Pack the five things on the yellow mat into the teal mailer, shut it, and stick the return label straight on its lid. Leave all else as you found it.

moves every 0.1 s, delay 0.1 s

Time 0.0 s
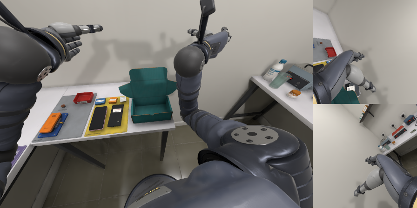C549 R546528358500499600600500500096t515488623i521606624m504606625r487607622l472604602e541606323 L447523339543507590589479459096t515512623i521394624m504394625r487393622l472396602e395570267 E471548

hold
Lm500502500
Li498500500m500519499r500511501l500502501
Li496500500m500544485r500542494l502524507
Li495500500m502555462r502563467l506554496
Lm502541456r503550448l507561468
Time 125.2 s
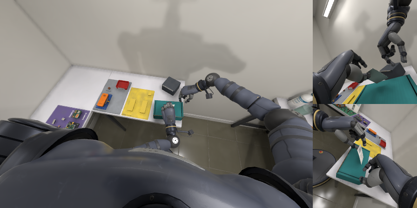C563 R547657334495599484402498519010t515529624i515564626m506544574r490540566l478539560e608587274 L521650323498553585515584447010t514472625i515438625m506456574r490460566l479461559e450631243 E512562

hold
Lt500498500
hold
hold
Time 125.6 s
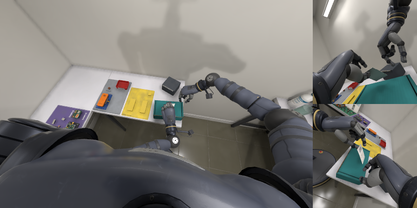C563 R547657334495599484402498519010t515529624i515564626m506544574r490540566l478539560e609587274 L521650323499553585515584447007t515469625i515438625m506456574r490460566l479461559e450631243 E512562

hold
R495501500 L501503502500499504500e503500508
R490501501 L503508505500497508500t500500499e506500517
R485502501 L504512508501496511500e512500521
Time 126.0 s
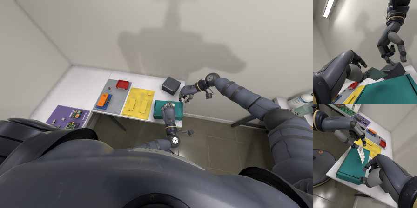C563 R546657334495599484402498519010t515529624i515564626m506544574r490540566l478539560e608587274 L521651323497553585513584448006t515468625i515438625m506456574r490460566l479461559e450631244 E512562

R482503502 L504514508501495513500e514499520
R477504502 L503514503500496509500e511498517
R473504502 L501514496500498505500e505498513
R472506501 L499514492e502499510
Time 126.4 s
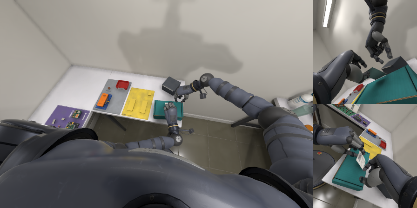C563 R538658334495599484402498519010t515529624i515564626m506544574r490540566l478539560e604589277 L522657326483550585503586449006t515468624i515438625m506456574r490460566l479461559e456630252 E512562

R473508501 L499513492t499500501e501499508
R478510501 L499512493e501499506
R483511501500500500500 L500511494e502499505
R489510501 L500510496e503499504
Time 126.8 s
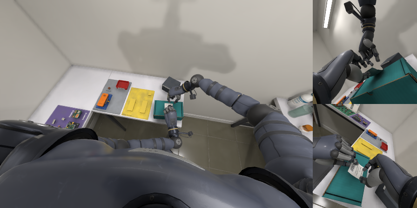C563 R527661335496599484402499519010t515529624i515564626m506544574r490540566l478539560e597591281 L522662323482550585501586449006t515469624i515438625m506456574r490460566l479461559e457630256 E512562

R493507500 L500507497e503499504
R495503500 L500505498e502499505
R497501500 Lt500501500e501499505
hold
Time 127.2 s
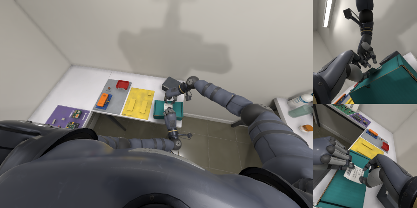C563 R523665336496599483402499519010t515529624i515564626m506544574r490540566l478539560e594593282 L522666321482550585501586449006t515468625i515438625m506456574r490460566l479461559e458630258 E512562

L500500500t501501500
hold
hold
Lt501499499
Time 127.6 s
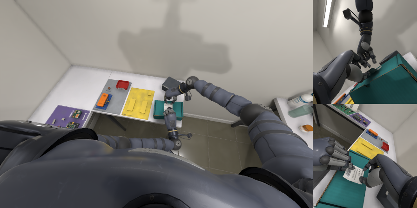C563 R523665336496599483402499519010t515529624i515564626m506544574r490540566l478539560e594593282 L522666321482550585501586449007t515469625i515438625m506456574r490460566l479461559e458630259 E512562

R500504499
R500511498
R500514498
R500512498
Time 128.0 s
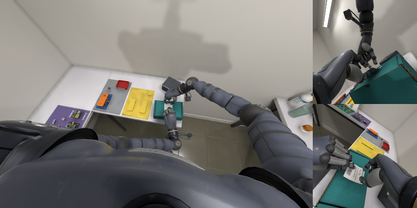C563 R523667335496599484402499519010t515529624i515564626m506544574r490540566l478539560e593594282 L522666321482550585501586449006t515469624i515438625m506456574r490460566l479461559e458630259 E512562

R500510499
R500509500 Lt501500501
R500509499
R500509499
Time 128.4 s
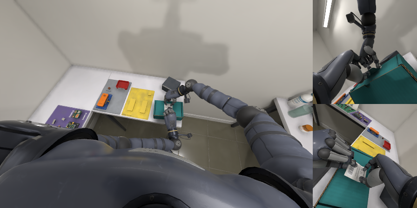C563 R523671335495599484402498519010t516529624i515564626m506544574r490540566l478539560e591596282 L522666321482550585501586449006t515469624i515438625m506456574r490460566l479461559e458630259 E512562

Rt499501500
hold
hold
hold
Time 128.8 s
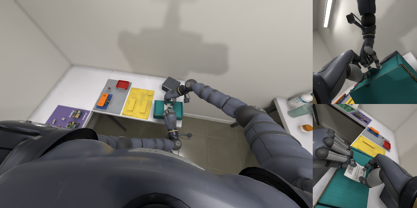C563 R523671336496599484402499519010t516528624i515564626m506544574r490540566l478539560e591596282 L522666321482550585501586449007t515469625i515438625m506456574r490460566l479461559e458630260 E512562

Rt498502500 L500500500t500500499
Ri499501499 L500500499e499500504
L500500498e499499507
Rt497502500i499501500 L500500497t499498500e499499506
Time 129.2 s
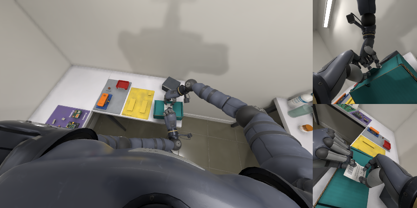C563 R523671336496599484402499519010t516528624i515564625m506544574r490540566l478539560e591596282 L522666321482550585501586449008t516470624i515438625m506456574r490460566l479461559e458630260 E512562

Rt498502500i500501500 L500500497e499499504
Rt499506499i501496500m500500499r500500499l501500499 L500499497e499500503
Rt499509498i501493498m500500497r500500497l501500497 L500499496t498498499e498500504
Le499499504
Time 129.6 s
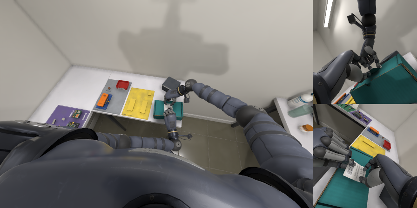C563 R523671336496599484402499519010t517529624i515564625m506544574r490540566l478539559e591596282 L522666320482550585501586449007t516470625i515438625m506456574r490460566l479461559e458629263 E512562

Rt498507498i500497499m500500497r500500497l501500497 L499500497
Rt497498501i499506502m500500502r500500502l500500502 Lt500501500
Rt497496501r500500502l500500502
Rl500500503
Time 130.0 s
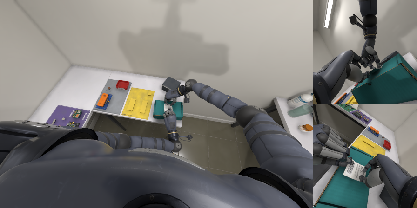C563 R523671336496599484402499519005t517532623i516559624m506544571r490540563l479539557e591596282 L522666319482550585501586449006t514468624i515438625m506456574r490460566l479461559e457629264 E512562

Rt497497501i499504501m500500501r500500502 L500500502
Ri499504501r500500501
Ri499504501
Rt496498501i499504501
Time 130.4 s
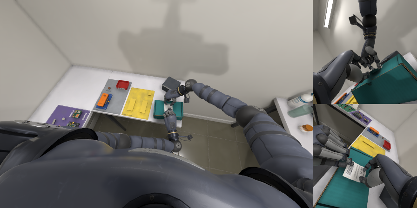C563 R523671336496599484402499519009t516529624i515563625m507544574r490540566l479539560e591596282 L522666319482550585501586449006t515469624i515438625m506456574r490460566l479461559e458629264 E512562

L500501503
L500502503
Rt496498500
L500501502
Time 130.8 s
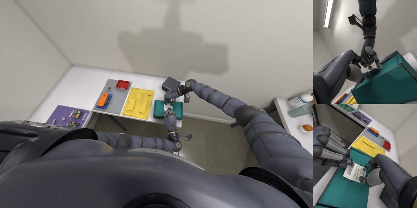C563 R523671336496599484402499519010t516529625i515565626m507544574r490540566l479539560e591596282 L522666319482550585501586449006t515469624i515438625m506456574r490460566l479461559e458629264 E512562

Ri500502500
hold
L500500501
L500500499
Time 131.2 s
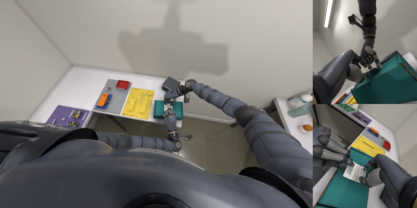C563 R523671336496599484402499519011t516529624i515565626m507544574r490540566l479539560e591596282 L522666319482550585501586449006t515469624i515438625m506456574r490460566l479461559e458629264 E512562

Rt495499500 L500501498
L500501497
L500500496
Ri499501500 L499499494
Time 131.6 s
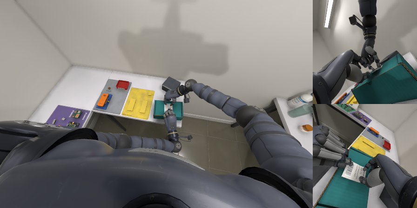C563 R523671336496599484402499519011t516529624i515565625m507544574r490540566l479539560e591596282 L522666318482550585501586449006t515469624i515438625m506456574r490460566l479461559e458629263 E512562

L499499494
L499499495
L500500497
Rt495500500i499500500
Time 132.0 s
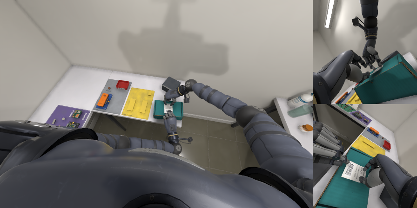C563 R523671336496599484402499519011t515529624i515565625m507544574r490540566l479539560e591596282 L521665315482550585501586449006t515469624i515438625m506456574r490460566l479461559e457630262 E512562

Ri499500500
Ri500499500
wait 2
R502500500 L492495498499502500500t501509500i500491500
R502492499 L483489494498503500500t501517500i500483500e469503496
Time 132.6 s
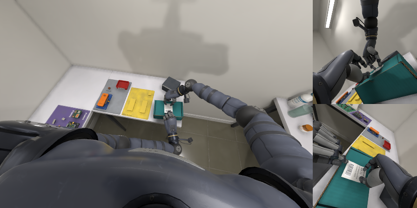C563 R523671336496599484402499519011t515529624i515565625m507544574r490540566l479539560e591596282 L522665314482550585501586449006t515469624i515438625m506456574r490460566l479461559e457630261 E512562

R499488491 L472483490497505499500t500520500i500479500e454503492
R497491481t503500500 L464478489497507499500
R499502481t504500500 L458476496496508499500
R499510487 L455476507496508499500
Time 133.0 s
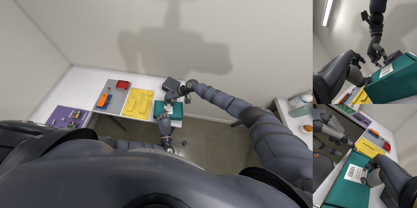C563 R523667331496599484402499519010t511529624i515564625m507544574r490540566l479539560e595595279 L511658310489554583498584445036t515488624i515417626m506456574r490460566l479461559e438630259 E512562

R499514495e498504498 L454477516496508499500
R500514499e496503500 L455479521496508499500
R500508501 L457480521496508499500
L461481519497507499500
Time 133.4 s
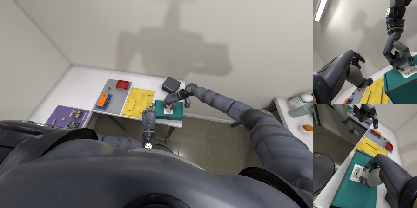C563 R522671328495599484402499519011t516528624i515564625m507544574r490540566l479539560e596596278 L491648316500560580492580440039t515491624i515416625m506456574r490460566l479461559e410621265 E512562

Rt498501500 L469485515498506499500
R501507499 L479490511498504499500e474477510
R501499499t498502500 L490495507
R501492497
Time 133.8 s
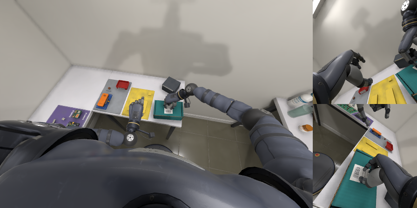C563 R523671329496599484402499519011t516528624i515564625m507544574r490540566l479539560e596596279 L478642322508563577487577438039t515491624i515415625m506456574r490460566l479461559e393608271 E512562

R499488490
R499491482 L500500499
R499501484t501499500
R499511490
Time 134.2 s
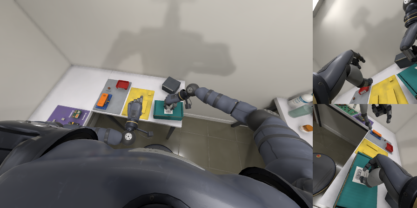C563 R522667324496599484402499519009t514530624i515564625m507544574r490540566l479539560e600595276 L477641322508564577487577438039t515491624i515415625m506456574r490460566l479461559e392607271 E512562

R499515496
R500513500
R500508500
Rt498501500
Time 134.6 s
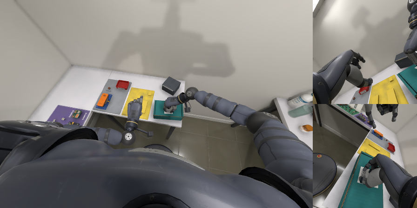C563 R522671322495599484402499519010t517528624i515564625m507544574r490540566l479539560e599597275 L477641323508563577488577438039t515491624i515415625m506456574r490460566l479461559e392607271 E512562

Rt497501500
hold
R501506499t497496501i500506500 Lt500504500i500496500
R501499499t496486501i500516500 Lt500512500i500488500
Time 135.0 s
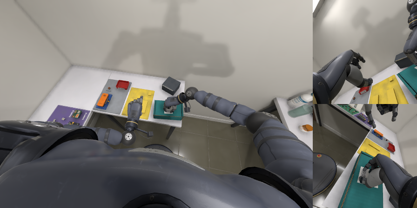C563 R522671322496599484402499519010t517528624i515564625m507544574r490540566l479539560e599597275 L477641323508563577487577438039t515491624i515415625m506456574r490460566l479461559e392607271 E512562

R501489499t496474500i500527499 Lt500519499i500482499
R502478500t498465498i500526500e510487502 Lt500517499
R504471499501501501500t501475499i500520500 Li500491498
R514473497503505502500t502483498i500513499 Li500497499
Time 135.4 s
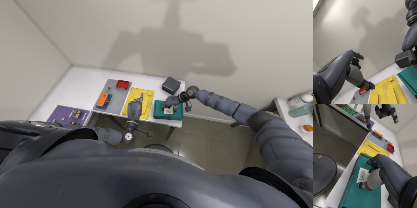C563 R522666321496599484402499519047t513505625i515590625m506544574r490540566l479539560e602594275 L477641322508564577488577438066t515508624i515398625m506456574r490460566l479461559e392607271 E512562

R526478496505509504500t502493499i500509498
R536482494506511505500
R540483493507513505500
R541483493508514505500
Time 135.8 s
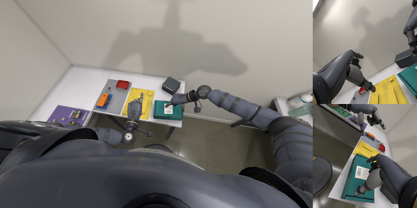C563 R532656320490599491405493530071t515488623i515604624m506544574r490540566l479539560e614589265 L477641322508563577488577438071t515512623i515395624m506456574r490460566l479461559e392607271 E512562

R540483493508514506500e531482457
R540483493508514506500
R540483493508513505500
R538484493507513505500
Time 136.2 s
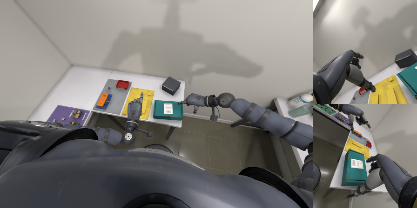C563 R550648318481598507414480548072t515488623i515605624m506544574r490540566l479539560e628581246 L477641322508563577487577438071t515512623i515395624m506456574r490460566l479461559e392607271 E512562

R535486494507512505500
R527490496505509504500
R518493497503506502500
R509496499502503501500
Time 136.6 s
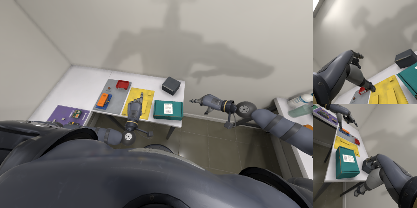C563 R565642315477595521426469559072t515488623i515605624m506544574r490540566l479539560e633574231 L477641323508563577487577438071t515512623i515395624m506456574r490460566l479461559e392607271 E512562

hold
R500501500
hold
hold
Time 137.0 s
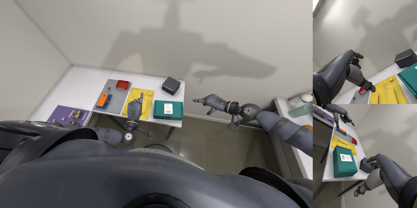C563 R567641315477594523427467561072t515488623i515605624m506544574r490540566l479539560e634573228 L477641322508563577487577438071t515512623i515395624m506456574r490460566l479461559e392607271 E512562

hold
L500500499
L500500498
hold
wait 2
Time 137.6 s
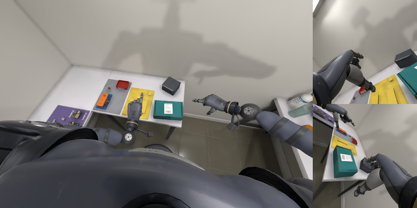C563 R567641315477594523427467561072t515488623i515605624m506544574r490540566l479539560e634573228 L477641322508563577488577438071t515512623i515395624m506456574r490460566l479461559e392607271 E512562

hold
hold
hold
hold
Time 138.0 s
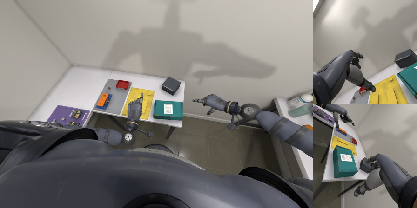C563 R567641315477594523427467561072t515488623i515605624m506544574r490540566l479539560e634573228 L477641322508563577488577438071t515512623i515395624m506456574r490460566l479461559e392607271 E512562

hold
hold
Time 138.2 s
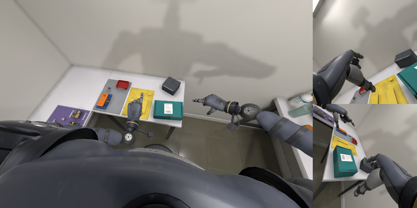C563 R567641315477594523427467561072t515488623i515605624m506544574r490540566l479539560e634573228 L477641322508563577488577438071t515512623i515395624m506456574r490460566l479461559e392607271 E512562

hold
hold
hold
hold
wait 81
done
